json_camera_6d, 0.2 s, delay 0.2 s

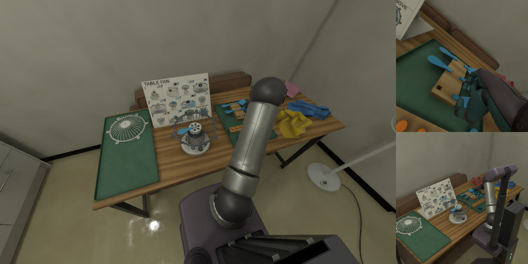R 344 -135 929, -2 56 83, -26 -80 54, 10, tips 18 29 107, 18 65 108, 6 43 74, -10 40 66, -21 40 60. Base. Camera 707, 0 -61 -79
{"arm": {"position": [0.344, -0.135, 0.929], "rotation": [-0.964, 0.206, -0.166, -0.263, -0.802, 0.536], "gripper": 0.010, "thumb": [0.018, 0.029, 0.107], "index": [0.018, 0.065, 0.108], "middle": [0.006, 0.043, 0.074], "ring": [-0.010, 0.040, 0.066], "little": [-0.021, 0.040, 0.060]}, "base": [0.000, 0.000, 0.000]}

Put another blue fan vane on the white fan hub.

{"arm": {"position": [0.349, -0.134, 0.933], "rotation": [-0.965, 0.207, -0.164, -0.263, -0.807, 0.529], "gripper": 0.010, "thumb": [0.017, 0.029, 0.107], "index": [0.018, 0.065, 0.108], "middle": [0.006, 0.044, 0.073], "ring": [-0.010, 0.041, 0.065], "little": [-0.022, 0.040, 0.059]}, "base": [0.000, 0.000, 0.000]}
